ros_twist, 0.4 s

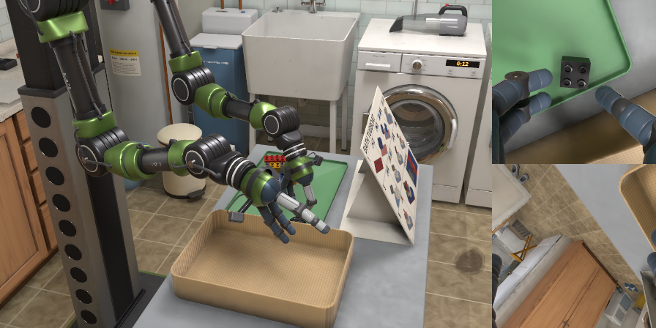R 676 -382 1058, 72 1 -69, -59 53 -60, 126, tips 0 -75 146, 12 74 147, -12 74 147. L 577 -28 865, 0 0 -100, 82 -58 0, 38, tips 0 28 145, 12 -27 146, -12 -28 146. Base. Camera 871 -1201 1676, -30 82 -49, 94 33 -3

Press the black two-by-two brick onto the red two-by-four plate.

right_twist: {linear: {x: 0.000, y: 0.000, z: 0.000}, angular: {x: 0.00, y: 0.00, z: 0.00}}
right_gripper: {position: 0.126}
right_thumb: {thumb_x: 0.000, thumb_y: 0.000, thumb_z: 0.000}
right_index: {index_x: 0.000, index_y: 0.000, index_z: 0.000}
right_middle: {middle_x: 0.000, middle_y: 0.000, middle_z: 0.000}
left_twist: {linear: {x: 0.001, y: -0.001, z: -0.022}, angular: {x: 0.00, y: 0.00, z: 0.00}}
left_gripper: {position: 0.043}
left_thumb: {thumb_x: 0.000, thumb_y: 0.000, thumb_z: 0.000}
left_index: {index_x: 0.000, index_y: 0.000, index_z: 0.000}
left_middle: {middle_x: 0.000, middle_y: 0.000, middle_z: 0.000}
cmd_vel: {linear: {x: 0.000, y: 0.000}, angular: {z: 0.000}}
